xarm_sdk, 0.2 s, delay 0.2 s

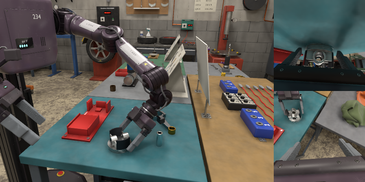R 462 -264 201, 51 35 -79, 72 -68 16, 110. L 535 9 23, -43 -57 -70, 80 -60 0, 100. Base. Camera 838 -504 438, -42 84 -35, 89 45 1
right.set_servo_cartesian([461.8, -263.5, 201.3, 168.6, -36.4, 53.5])
right.set_gripper_position(850)
left.set_servo_cartesian([535.4, 8.9, 23.2, -179.9, 45.8, 53.4])
left.set_gripper_position(773)
base.move(0.0, 0.0, 0.0)

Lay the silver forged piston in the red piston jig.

right.set_servo_cartesian([461.9, -263.8, 201.2, 168.5, -36.4, 53.6])
left.set_servo_cartesian([535.8, 8.7, 25.9, -179.9, 45.8, 53.4])
left.set_gripper_position(533)
